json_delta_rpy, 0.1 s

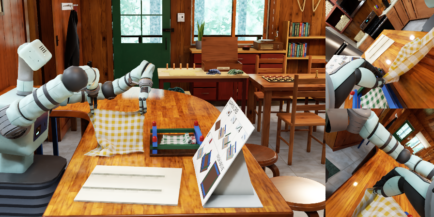R 325 116 1154, 0 0 -100, 0 100 0, 0, tips 12 36 105, 18 41 105, 4 38 105. L 553 115 1153, 0 0 -100, -3 100 0, 0, tips 12 -39 104, 18 -42 105, 4 -34 103. Base. Camera 695 -1695 1626, -3 97 -24, 100 3 0

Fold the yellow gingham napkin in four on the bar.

{"right": {"position": {"x": -0.2, "y": 6.6, "z": -3.5}}, "left": {"position": {"x": -0.1, "y": 6.4, "z": -3.2}}}
